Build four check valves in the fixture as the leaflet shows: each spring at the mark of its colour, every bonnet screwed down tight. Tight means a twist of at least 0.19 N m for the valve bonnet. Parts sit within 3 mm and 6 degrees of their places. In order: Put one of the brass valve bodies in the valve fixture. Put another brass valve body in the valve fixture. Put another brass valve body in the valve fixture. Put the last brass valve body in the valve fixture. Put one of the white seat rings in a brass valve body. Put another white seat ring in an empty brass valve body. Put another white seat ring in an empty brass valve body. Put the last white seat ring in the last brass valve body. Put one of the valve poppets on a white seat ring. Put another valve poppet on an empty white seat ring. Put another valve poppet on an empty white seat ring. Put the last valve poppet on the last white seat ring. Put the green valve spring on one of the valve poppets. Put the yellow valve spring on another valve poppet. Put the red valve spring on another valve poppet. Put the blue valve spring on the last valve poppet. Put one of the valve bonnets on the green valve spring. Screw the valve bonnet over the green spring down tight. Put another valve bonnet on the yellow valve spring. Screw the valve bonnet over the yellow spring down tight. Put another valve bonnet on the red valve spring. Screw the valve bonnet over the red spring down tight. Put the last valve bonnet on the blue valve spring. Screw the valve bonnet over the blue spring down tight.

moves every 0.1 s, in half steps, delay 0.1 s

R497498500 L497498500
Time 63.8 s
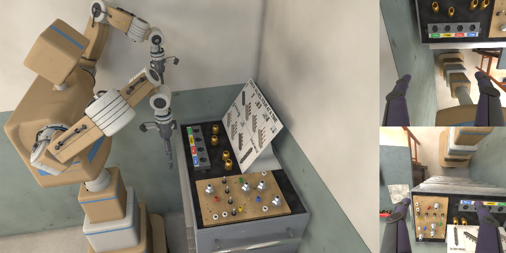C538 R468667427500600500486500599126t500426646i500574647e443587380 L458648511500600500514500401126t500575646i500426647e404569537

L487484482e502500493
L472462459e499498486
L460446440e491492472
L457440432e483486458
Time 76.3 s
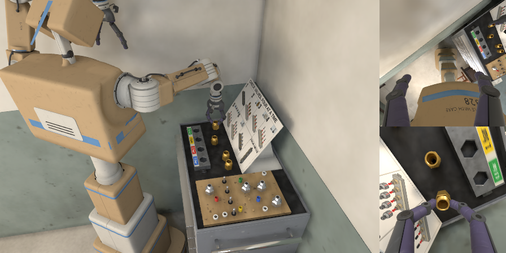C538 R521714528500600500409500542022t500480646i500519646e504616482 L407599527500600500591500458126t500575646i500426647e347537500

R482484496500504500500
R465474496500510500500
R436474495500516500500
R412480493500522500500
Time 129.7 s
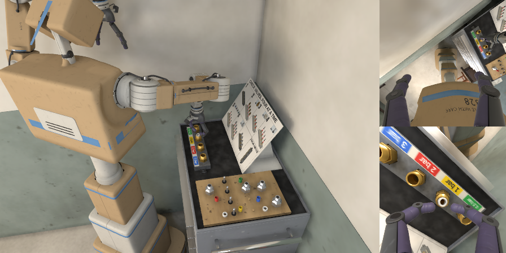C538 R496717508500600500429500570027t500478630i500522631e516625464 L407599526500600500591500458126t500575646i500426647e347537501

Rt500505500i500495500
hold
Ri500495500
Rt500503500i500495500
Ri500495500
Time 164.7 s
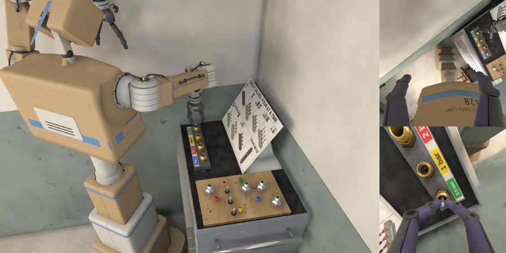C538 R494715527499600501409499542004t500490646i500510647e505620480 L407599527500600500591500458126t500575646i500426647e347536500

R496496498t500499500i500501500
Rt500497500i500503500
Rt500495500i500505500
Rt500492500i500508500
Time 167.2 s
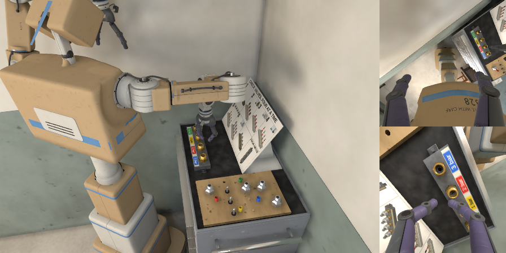C538 R506707484499600501409499542021t500481646i500519647e527613441 L407599526500600500591500458126t500575646i500426647e347537501

R529500389
R529500389
R529500389499500498500
R529502391
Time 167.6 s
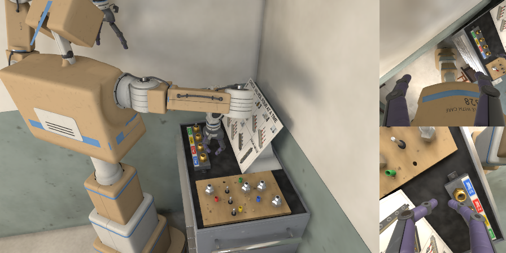C538 R513707461499600501409499542021t500481646i500519647e527611417 L407599526500600500591500458126t500575646i500426647e347537501

R528504390
R527508393
R525510399
R524514408e462488436 Le504500499
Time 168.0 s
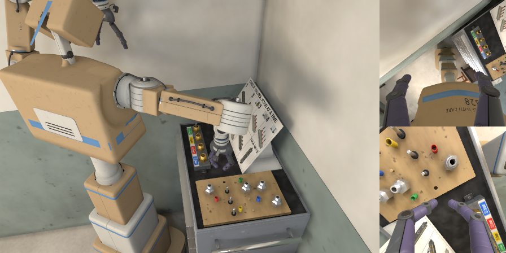C538 R520709439500600500409499542021t500481646i500519647e521608395 L407599526500600500591500458126t500575646i500426647e347537501

R517518435
R511520457
R503512478
R498502491499500498500
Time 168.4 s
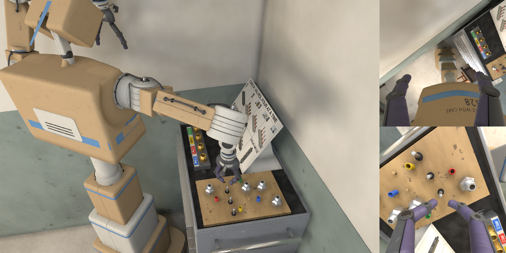C538 R524713425500600500409499542021t500481646i500519647e515606386 L407599526500600500591500458126t500575646i500426647e347537501

hold
hold
hold
hold
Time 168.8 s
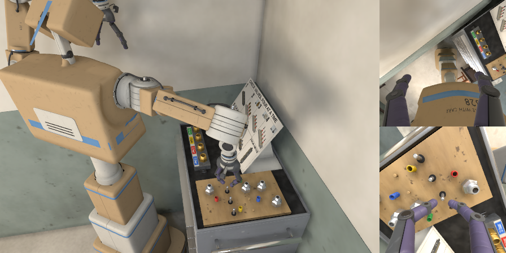C538 R524714424500600500409500542021t500481646i500519647e515606386 L407599526500600500591500458126t500575646i500426647e347537501

R498498501
hold
hold
hold
R497514500
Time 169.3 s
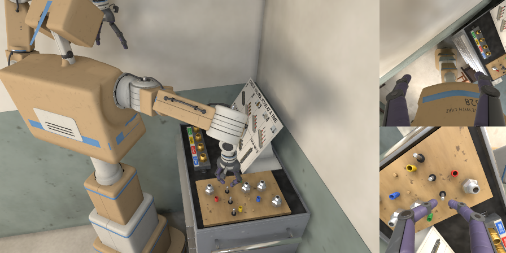C538 R525714424500600500409500542021t500481646i500519647e515606386 L407599526500600500591500458126t500575646i500426647e347537501

R497530500
R497532500
R499522498
R497512500
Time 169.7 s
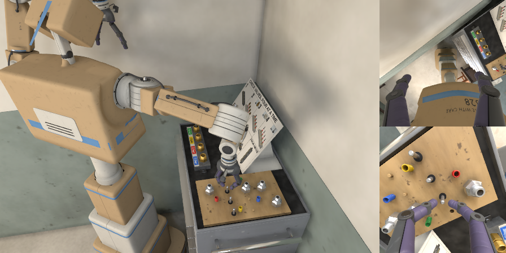C538 R525718424500600500409500542021t500481646i500519647e517607389 L407599526500600500591500458126t500575646i500426647e347537501

hold
hold
Rt500505500i500495500
hold
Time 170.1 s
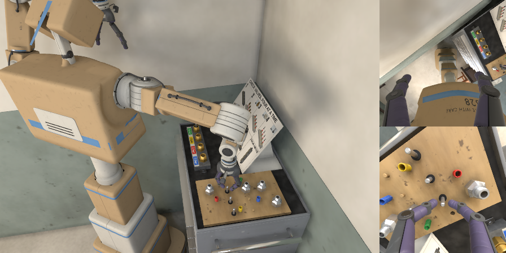C538 R525721424500600500409500542021t500481646i500519647e518607390 L407599526500600500591500458126t500575646i500426647e347536501

Rt500505500i500495500
Rt500505500i500495500
Rt500505500i500495500
Rt500505500i500495500
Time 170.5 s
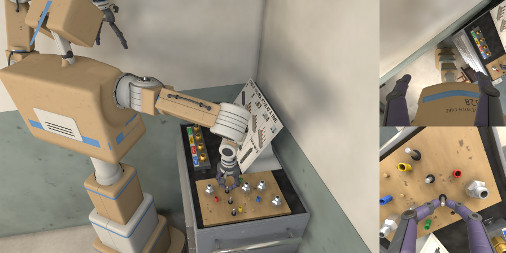C538 R525721424500600500409500542010t500487646i500513647e518607390 L407599526500600500591500458126t500575646i500426647e347536501

Rt500501500i500499500
Rt500504498i500493497
Rt500508496i500487494
Rt500511495i500483492
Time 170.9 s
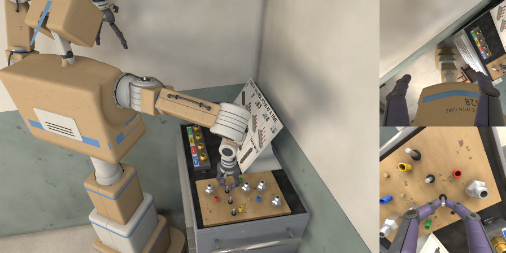C538 R525721424500600500409500542006t500489646i500512647e518607390 L407599526500600500591500458126t500575646i500426647e347536501

hold
R497494500
R497492500
R497486500
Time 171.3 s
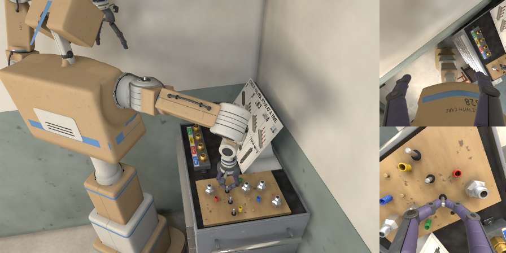C538 R525721424500600500409500542004t500490646i500510646e518607390 L407599526500600500591500458126t500575646i500426647e347536501

R497480500
R496472498
R496468498
R497476500
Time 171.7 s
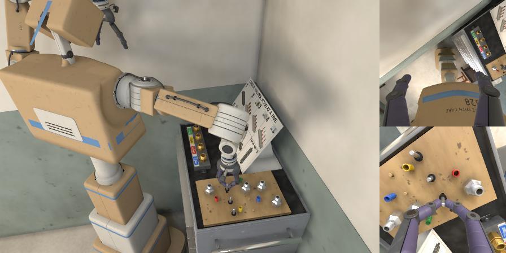C538 R525717424500600500409500542004t500490646i500510646e517606388 L407599526500600500591500458126t500575646i500426647e347536501

hold
hold
hold
R494480512
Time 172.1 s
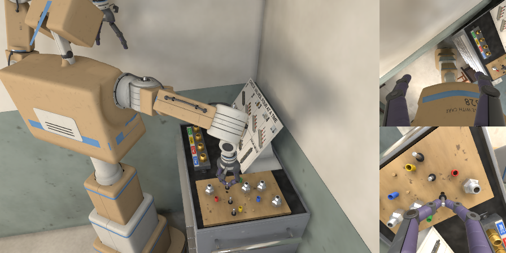C538 R525715424500600500409500542004t500490646i500510646e516606387 L407599526500600500591500458126t500575646i500426647e347537501

R487462530
R477458557
R469466583
R464474602
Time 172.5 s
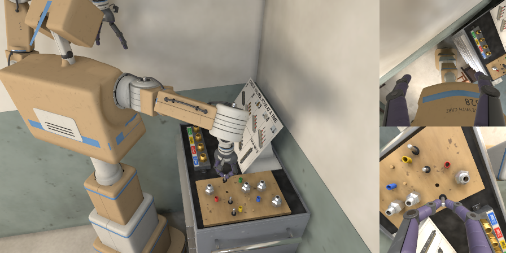C538 R522709433500600500409500542004t500490646i500510646e517606388 L407599526500600500591500458126t500575646i500426647e347536501

R461480609
R462484610501500502500
R461488611
R460490610e525508624
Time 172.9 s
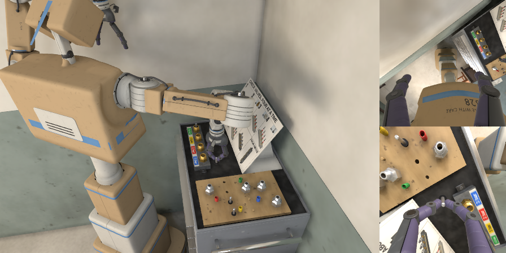C538 R515705455500600500409500542004t500490646i500510646e525610407 L407599527500600500591500458126t500575646i500426647e347537501

R460492607e513506625
R463494607
R460496610
R460498610501500502500
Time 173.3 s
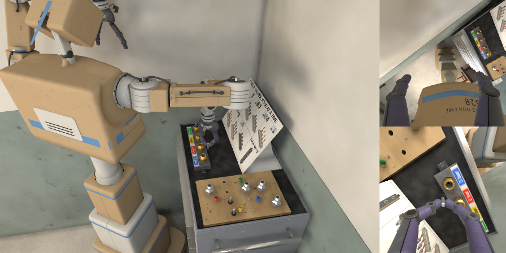C538 R507705478500600500409500542004t500490646i500510646e528612432 L407599526500600500591500458126t500575646i500426647e347536501

R462500606
R462502600
R467504587
R475506564
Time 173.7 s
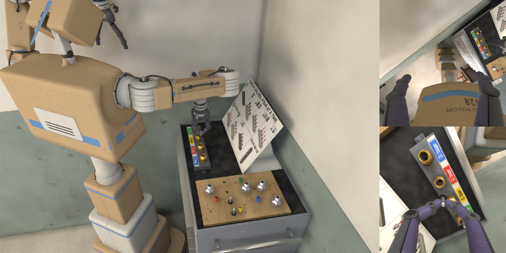C538 R499705500499600500409499542004t500490646i500510646e523614455 L407599527500600500591500458126t500575646i500426647e347536500

R482508546
R490510523
R495508506
hold
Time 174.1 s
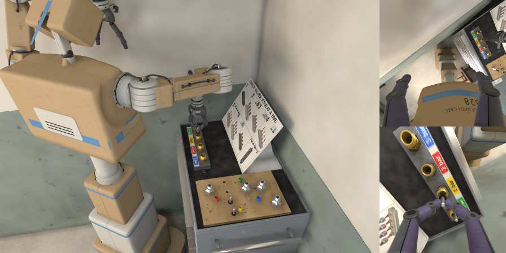C538 R497708508499600500409499542004t500490646i500510646e518616465 L407599527500600500591500458126t500575646i500426647e347536500

hold
hold
R497498500
hold
R496502498
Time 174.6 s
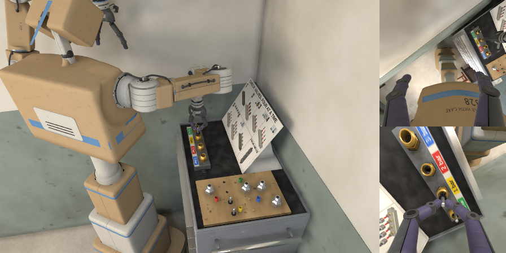C538 R497708508499600501409499542004t500490646i500510646e518616465 L407599526500600500591500458126t500575646i500426647e347536500

R496510495
R498516497
R497514500
R497514500
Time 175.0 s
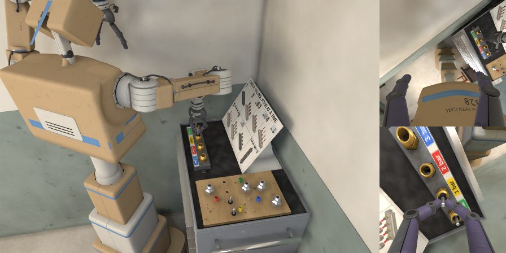C538 R497711508499600500409499542004t500490646i500510646e518618465 L407599526500600500591500458126t500575646i500426647e347536500

R496516498e495506506
R496514498e495506506
R496506498e496502505
R496502498t500505498i500492497
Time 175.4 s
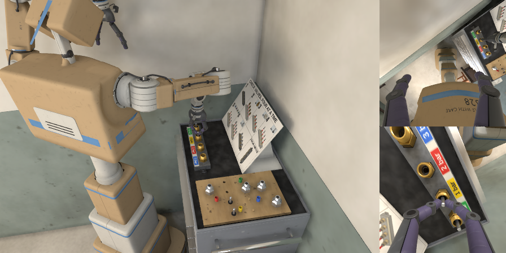C538 R496715508499600500409499542004t500490646i500510646e517619465 L407599526500600500591500458126t500575646i500426647e347536500

Rt500501500i500499500
R499496498t500498500i500502500
Rt500496500i500504500
Rt500492500i500508500
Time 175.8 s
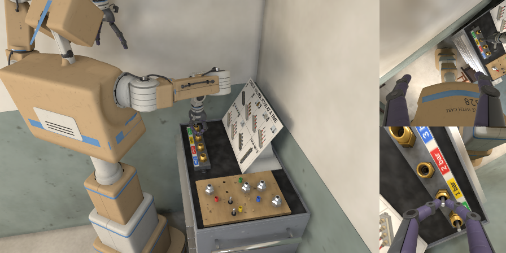C538 R497715508499600501409499542007t500488646i500512647e517619465 L407599526500600500591500458126t500575646i500426647e347536501

Rt500492500
Rt500495500i500505500
R496496498i500501500
hold
